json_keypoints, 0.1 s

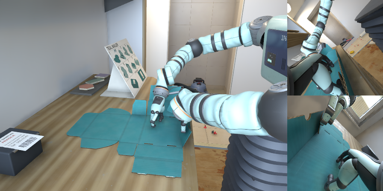R 479 -11 1, 1 1 -100, 37 93 2, 26, tips 14 13 90, 13 66 92, 5 36 62. L 387 65 48, 2 -31 -95, -5 95 -31, 26, tips 13 -13 91, 13 -66 91, 5 -36 63. Base. Camera 446 764 416, 11 -93 -35, -99 -12 0
{"right": {"points": [478.2, -12.6, 120.7, 470.5, -32.1, 0.4, 487.3, 10.4, 1.1], "thumb": [13.8, 12.8, 90.4], "index": [13.1, 65.9, 91.5], "middle": [5.1, 36.4, 62.1]}, "left": {"points": [384.2, 101.3, 162.1, 385.5, 86.4, 40.9, 388.0, 42.9, 54.9], "thumb": [13.0, -12.5, 90.5], "index": [13.2, -65.5, 91.0], "middle": [5.1, -36.3, 62.9]}, "base": [0.0, 0.0, 0.000]}

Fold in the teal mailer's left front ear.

{"right": {"points": [478.2, -11.6, 108.8, 469.2, -33.7, -11.2, 487.0, 11.1, -11.1], "thumb": [17.7, 13.7, 91.5], "index": [12.1, 71.6, 94.6], "middle": [5.6, 36.7, 61.5]}, "left": {"points": [388.7, 103.3, 168.6, 389.2, 88.0, 47.4, 390.9, 44.6, 61.5], "thumb": [12.9, -12.3, 90.6], "index": [13.8, -64.9, 91.7], "middle": [5.0, -36.6, 62.6]}, "base": [0.0, 0.1, 0.000]}
